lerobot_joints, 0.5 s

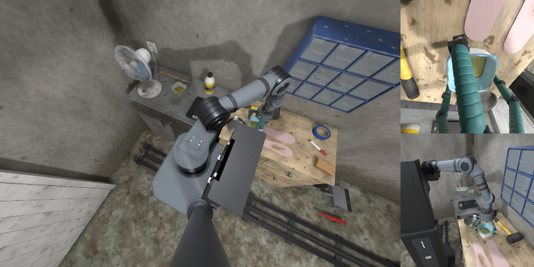R joints 96 30 76 78 -8 29 -14, -201 -494 23, 0 0 -100, -88 48 0, 128. Torso joints 884. Camera -34 115 915, 18 -37 -91, -90 -43 0
{"j1.pos": 95.8, "j2.pos": 30.1, "j3.pos": 76.5, "j4.pos": 78.4, "j5.pos": -7.8, "j6.pos": 29.3, "j7.pos": -14.2, "grip.pos": 100, "t1.pos": 884.0}

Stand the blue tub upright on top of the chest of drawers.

{"j1.pos": 95.2, "j2.pos": 31.1, "j3.pos": 72.0, "j4.pos": 81.7, "j5.pos": -8.2, "j6.pos": 30.7, "j7.pos": -15.0, "grip.pos": 100, "t1.pos": 884.1}
